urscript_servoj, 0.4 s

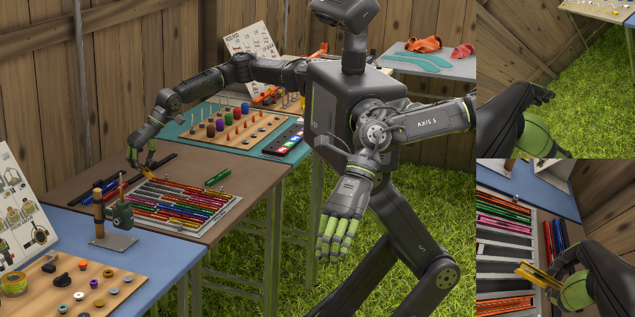R joints 73 70 -86 91 78 -40 6, 532 -386 869, 2 -4 -100, 95 31 0, 13, tips 14 32 124, 24 60 126, 6 61 125, -10 42 56, -22 41 51. L joints 48 129 -50 127 81 -55 58, 290 528 1058, 0 0 -100, -76 -65 0, 96, tips 15 12 123, 21 -106 124, 4 -106 125, -13 -107 122, -28 -104 102. Torso joints 410. Base. Camera 834 1650 1753, -27 -88 -39, -96 28 1
servoj([1.2654, 1.2248, -1.5076, 1.5909, 1.3532, -0.7046, 0.1104]) # right
rq_move(219) # right
set_thumb([0.014, 0.032, 0.124]) # right
set_index([0.024, 0.060, 0.126]) # right
set_middle([0.006, 0.061, 0.125]) # right
set_ring([-0.010, 0.042, 0.056]) # right
set_little([-0.022, 0.041, 0.051]) # right
servoj([0.8384, 2.2455, -0.8802, 2.2102, 1.4166, -0.9612, 1.0162]) # left
rq_move(0) # left
set_thumb([0.015, 0.012, 0.123]) # left
set_index([0.021, -0.106, 0.124]) # left
set_middle([0.004, -0.106, 0.125]) # left
set_ring([-0.013, -0.107, 0.122]) # left
set_little([-0.028, -0.104, 0.102]) # left
set_torso([0.410])
set_base([0.000, 0.000, 0.0000])

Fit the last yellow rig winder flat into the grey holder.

servoj([1.2575, 1.1114, -1.4697, 1.5307, 1.5524, -0.7405, -0.2632]) # right
rq_move(254) # right
set_thumb([0.016, 0.044, 0.121]) # right
set_index([0.023, 0.053, 0.124]) # right
set_middle([0.006, 0.056, 0.124]) # right
set_ring([-0.010, 0.043, 0.056]) # right
set_little([-0.021, 0.041, 0.051]) # right
set_base([0.000, 0.000, -0.0001])
